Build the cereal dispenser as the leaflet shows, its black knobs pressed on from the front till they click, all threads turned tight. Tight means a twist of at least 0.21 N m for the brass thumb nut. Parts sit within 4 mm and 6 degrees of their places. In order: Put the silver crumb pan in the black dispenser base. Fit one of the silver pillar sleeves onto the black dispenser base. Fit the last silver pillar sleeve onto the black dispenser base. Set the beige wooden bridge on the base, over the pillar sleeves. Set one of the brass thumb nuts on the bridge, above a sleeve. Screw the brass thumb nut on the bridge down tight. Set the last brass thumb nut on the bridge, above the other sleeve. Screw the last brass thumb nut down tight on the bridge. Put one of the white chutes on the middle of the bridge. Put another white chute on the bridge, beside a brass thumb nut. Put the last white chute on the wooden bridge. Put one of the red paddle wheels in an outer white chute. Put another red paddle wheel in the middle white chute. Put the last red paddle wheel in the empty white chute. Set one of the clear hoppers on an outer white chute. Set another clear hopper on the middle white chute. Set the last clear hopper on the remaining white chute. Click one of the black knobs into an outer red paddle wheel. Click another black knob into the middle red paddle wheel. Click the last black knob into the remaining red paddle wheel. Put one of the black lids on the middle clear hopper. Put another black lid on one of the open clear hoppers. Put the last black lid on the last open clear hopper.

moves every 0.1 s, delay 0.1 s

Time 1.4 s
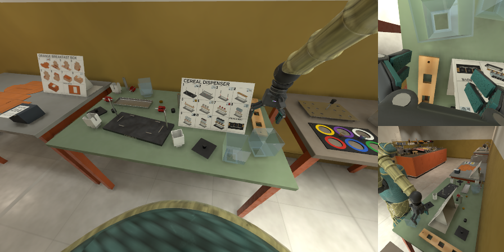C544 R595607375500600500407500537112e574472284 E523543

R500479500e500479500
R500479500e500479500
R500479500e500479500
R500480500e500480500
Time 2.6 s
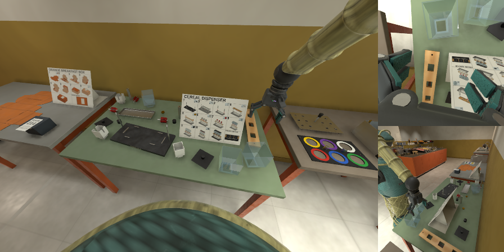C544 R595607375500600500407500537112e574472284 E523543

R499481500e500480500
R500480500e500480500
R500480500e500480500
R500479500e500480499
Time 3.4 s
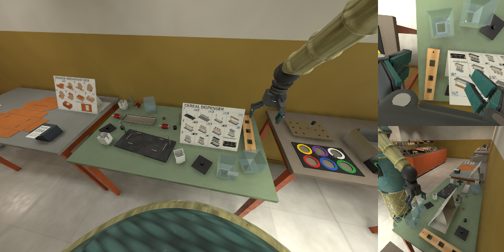C544 R595607375500600500407500537112e574473284 E523543

R500479500e500480500
R500479500e500479500
R500479500e500479500
R499480499e500480500
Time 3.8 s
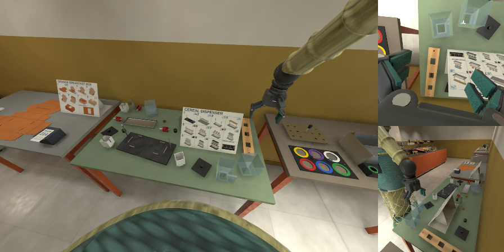C544 R595607375500600500407500537112e574472284 E523543

R499480500e500480500
R500479500e500480500
R500479500e500480500
R500480500e500480500
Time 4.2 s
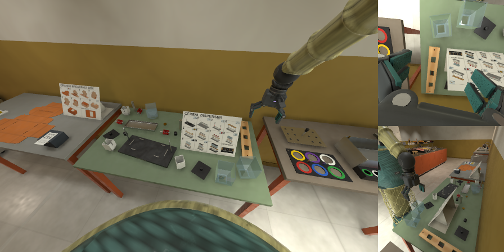C544 R595607375500600500407500537112e574472284 E523543

R500480500e500480500
R500481500e500480500
R499479500e500480500
R499480500e500480500
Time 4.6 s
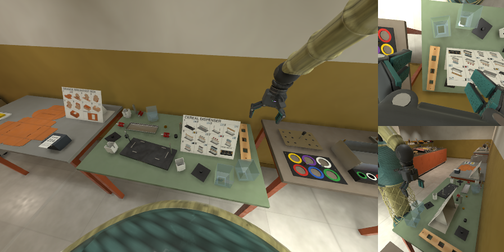C544 R595607375500600500407500537112e574472284 E523543

R500482500e500481501
R500486500e501482503
R500490500e501486502
R500493500e500491501
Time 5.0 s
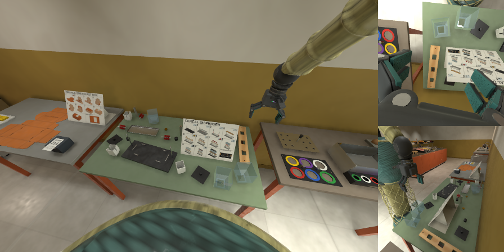C544 R595608375500600500407500537112e574473285 E523543

R499496499
hold
R500499500
hold
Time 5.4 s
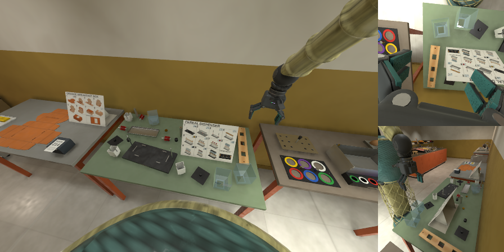C544 R595609375500600500407500537112e574473285 E523543

hold
hold
Re507500498
Re521501495
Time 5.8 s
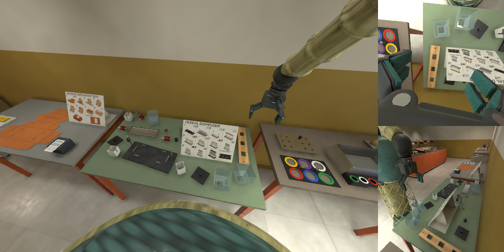C544 R595609375500600500407500537112e574473285 E523543

Re532502492
R500500499e536504492
Re537506492
R499500500e536508492
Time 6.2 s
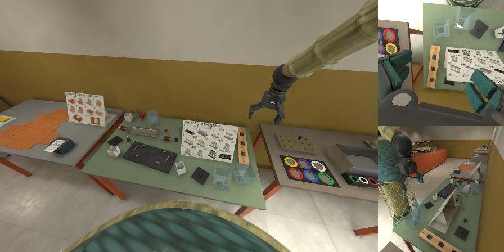C544 R595609375500600500407500538112e586474282 E523543

Re537510492
Re537512493
Re537514493
Re537516493
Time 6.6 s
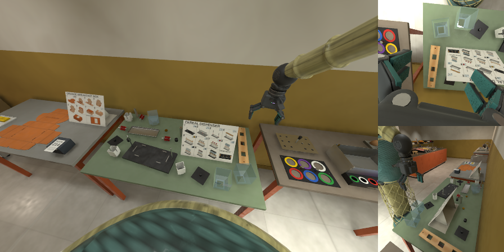C544 R595609375500600500407500538112e602478279 E523543

R499500499e537518494
Re536520494
R499500500499499500500e536522495
R499500500e536525496
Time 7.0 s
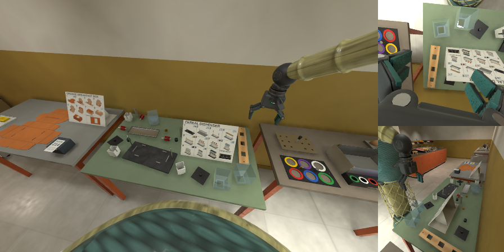C544 R595609375500600500407500538112e618486276 E523543

Re535526496
R499501500e534528496
Re532530496
R499500500e531532497
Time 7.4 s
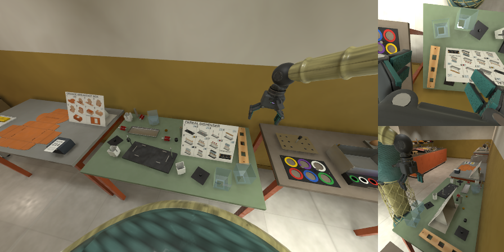C544 R595609375500600500407500537112e633497275 E523543

R499500500e529532498
Re528534499
Re523530499
R499500500
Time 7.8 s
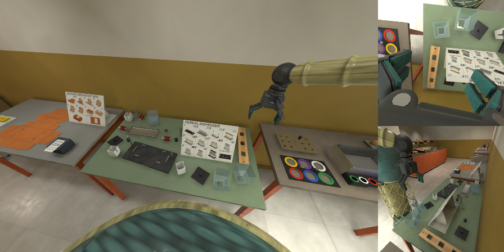C544 R595609375500600500407500538112e646511274 E523543

hold
hold
B500500502
B500500509
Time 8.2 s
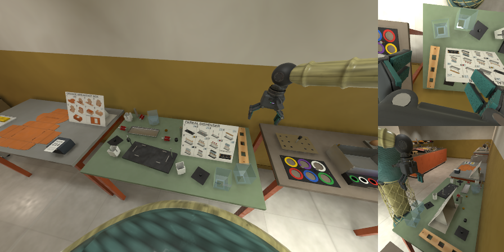C544 R595609375500600500407500538112e649515274 E523543

B500500521
R498500501 B500500534
R496500502 B500500545
B500500554
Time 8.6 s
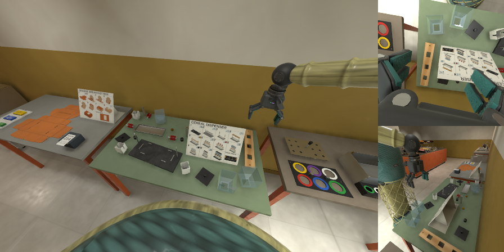C544 R595609375500600500407500538112e649515271 E523543

B500500562
R499500500 B500500569
B500500573
R498500501500499500500 B500500576
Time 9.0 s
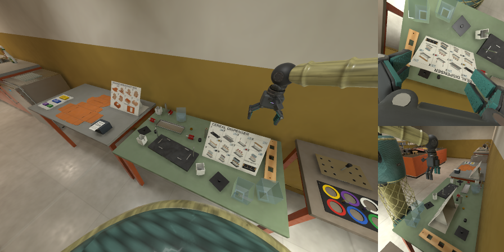C543 R594609375500600500407500538112e649515270 E523543

B500500575
B500500573
B500500569
B500500564
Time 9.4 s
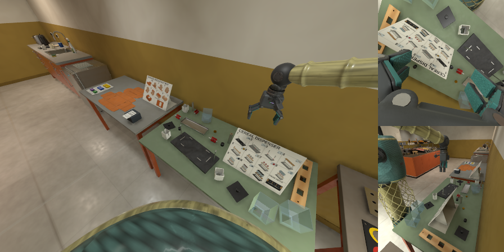C544 R594609375500600500407500537112e649515270 E523543

B500500556
B500500545
R501499498 B500500535
B500500523
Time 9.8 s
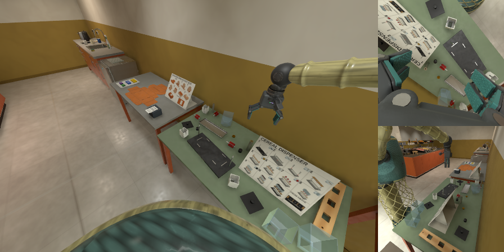C544 R594609375500600500407500537112e649515272 E523543

B500500510
R502499499501501500500 B501500507
B503500515
R499500500 B506500528
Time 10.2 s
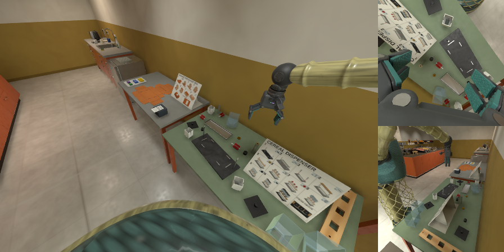C543 R595609375500600501407500538112e648515273 E523543

R497501503 B509500541
R497501504 B511501552
B512501561
R498500500 B513501567
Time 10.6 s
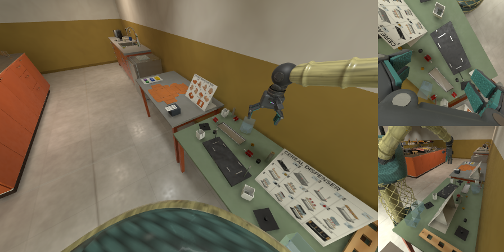C544 R594609375500600501407500538112e649515269 E523543

R498499500500499500500 B514501572
B515501573
B515501573
B515501571
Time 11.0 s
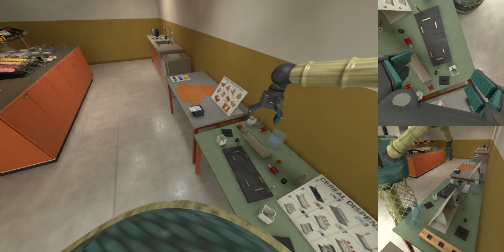C544 R594609375500600500407500537112e649515269 E523543

B513501565
B512501558
B510501548
R500500499 B507501537
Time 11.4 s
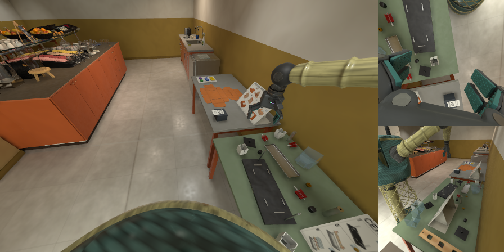C544 R594609375500600500407500537112e649515270 E523543

R501500498 B505500524
R501499497 B503500511
R502499497500501500500
R501499498
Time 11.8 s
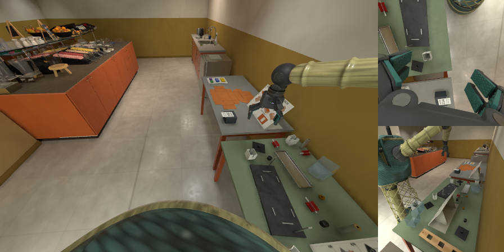C544 R595609375500600500407500537112e648515274 E523543

hold
hold
hold
hold
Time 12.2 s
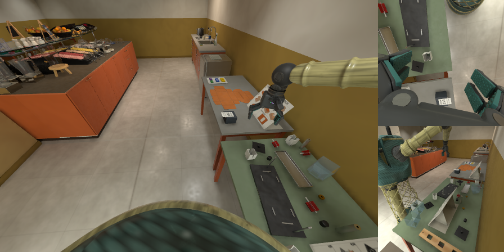C544 R595609375500600500407500538112e648515274 E523543

R510508500
R520518500500499500500
R531528501500497500500e514519496
R539535501500496500500e518524494
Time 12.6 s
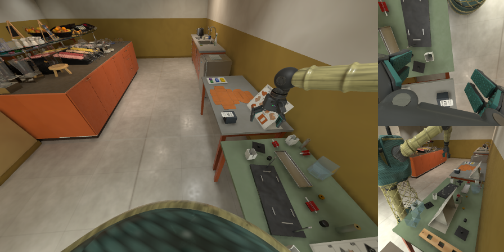C544 R601614375500600500407500536112e650517273 E523543

R543539501500495500500e518526494
R544540501500494500500e517526494
R544540501500494500500e516526494
R545540500500494500500e515527495
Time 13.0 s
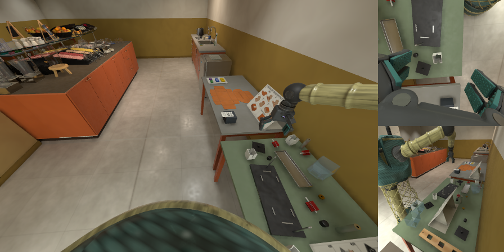C544 R620632376499600500404500529112e657528271 E523543

R546541501501493499500e513527496
R545541501501492499500e512527496
R545541501500492500500e510527499
R545541501500492500500e509528500
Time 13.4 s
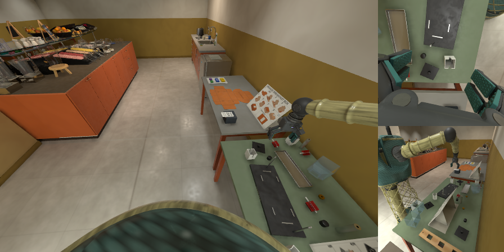C544 R641650376500600500402500518112e663540270 E523543

R544541502501492499500e507528501
R544541502501493499500e506529502
R545540501501493499500e505529503
R545540501501493499500e504530503
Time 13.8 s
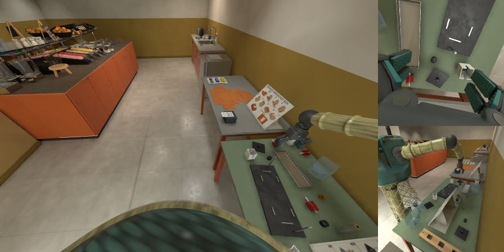C544 R661669376500600499400500506112e666554270 E523543

R544541502501493500500
R543542502501494500500
R543541503501495499500
R540539503501495499500
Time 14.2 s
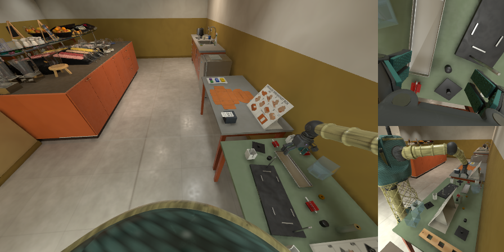C544 R681688376499600499400499496112e667568273 E523543

R533534502501496499500
R524528502
R512515502e498518504
hold
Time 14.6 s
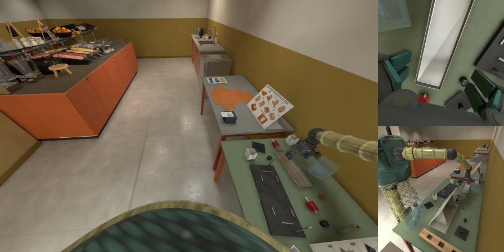C544 R694702377500600499400499491112e665581278 E523543

R499498501
hold
hold
hold
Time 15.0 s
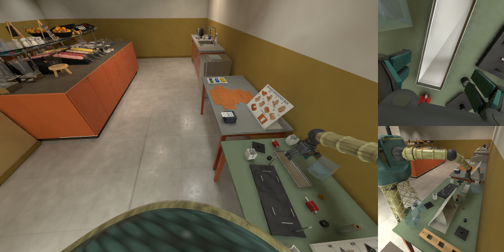C544 R695702377500600500400500492112e665583278 E523543

R499499501
R498498501
hold
hold
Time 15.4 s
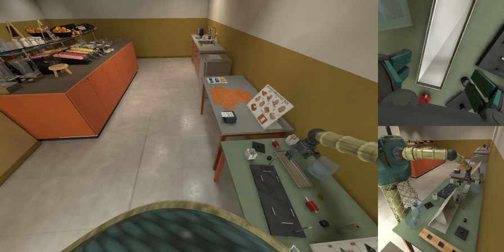C544 R694702377500600500400500492112e665583278 E523543

hold
R503513496
R505528491499500500500
R506539488
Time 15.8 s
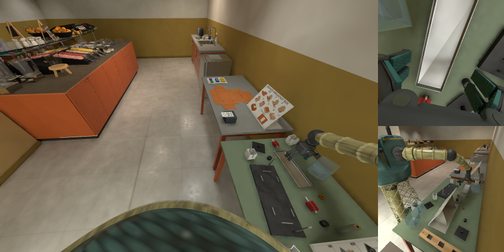C544 R696706376500600500400500492112e665584278 E523543

R506541490e496529502
R504538492
R501530496
R499521499
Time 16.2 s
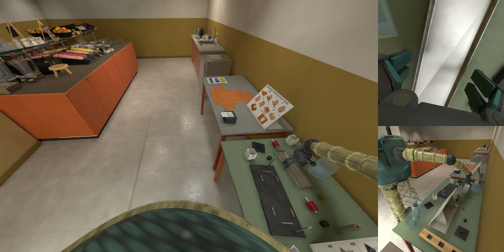C544 R698723372500600499400500492112e662596280 E523543

R499515500
R500508500
hold
hold
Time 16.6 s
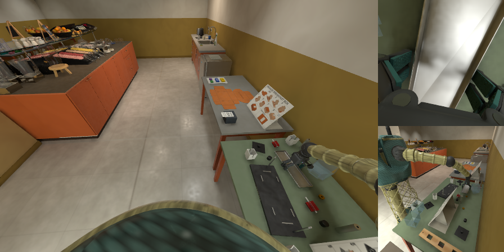C544 R698729372500600499400500492112e660601282 E523543

R499499500500501499481
hold
R499499500500500500500
R500500500
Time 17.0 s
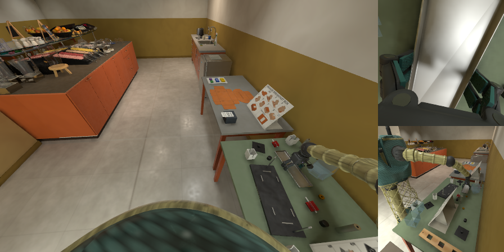C544 R698729372501600499400501492100e660601282 E523543

hold
hold
R499485500500500500504
R499469499
R497453497e515466484
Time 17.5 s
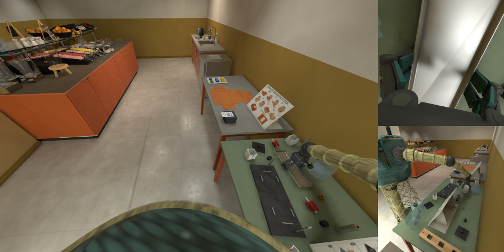C544 R698727371501600499400501492100e661599281 E523543

R491444492499501500500e517458478
R481443483
R471449474499502501500
R462458465499503501500e518458458
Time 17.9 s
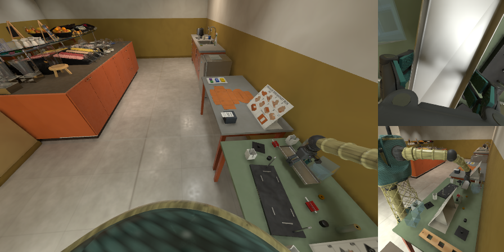C544 R694706368501600499400501493100e668581272 E523543

R457466461e516467456
R455471459499502501500
R455471459499503501500
R454471459e508478462
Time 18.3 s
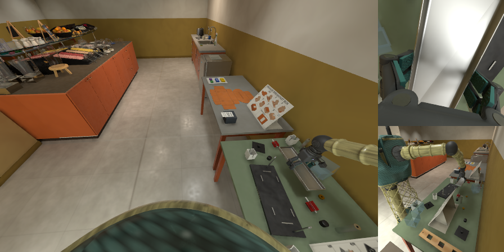C544 R676690352501600500400501497100e675564254 E523543

R454471459499502501500e507483462
R454473459499503501500e506486462
R455478460e504490468
R458500463499502501500e503500480
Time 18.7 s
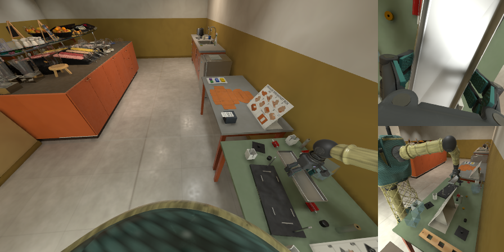C544 R657678335501600500400501501100e679555236 E523543

R465524470499503500500e502508496
R479546482e501516512
R492558494499502501500e499522526
R498561499500502501500e498525528
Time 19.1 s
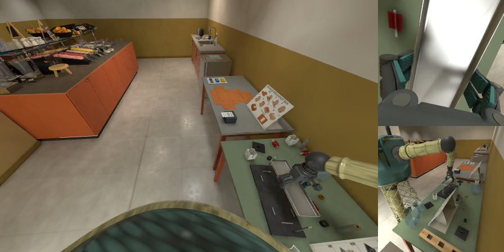C543 R643687322501600499400502504100e680558234 E523543

R500556500e497527526
R499545499501501500500
R499532500
R500523501
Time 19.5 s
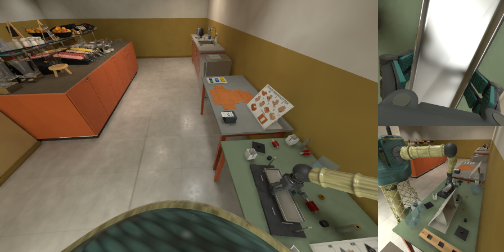C544 R642711322500600499400500506100e678569245 E523543

R500515501
R499507500
hold
hold
